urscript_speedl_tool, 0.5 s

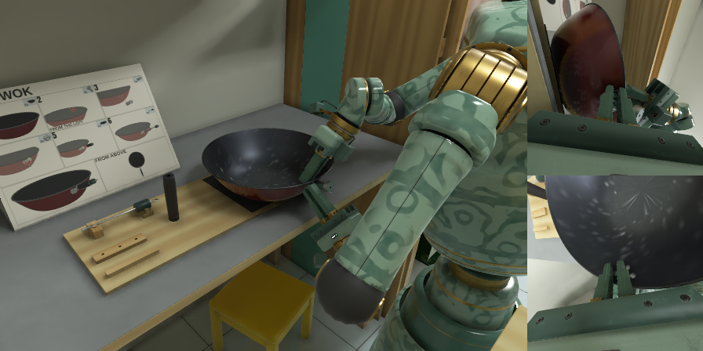R 98 439 751, -51 85 -12, 51 42 75, 8. L 107 460 727, -56 -56 62, 48 -82 -31, 8. Base. Camera 537, 0 50 87, 100 -1 0

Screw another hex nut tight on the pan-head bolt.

speedl(in_tool([0.000, 0.000, 0.000, 0.00, 0.00, 0.00]), a=5) # right
rq_move(240) # right
speedl(in_tool([-0.004, -0.006, 0.000, 0.00, 0.01, -1.11]), a=5) # left
rq_move(201) # left
set_base([0.000, 0.000, 0.000])
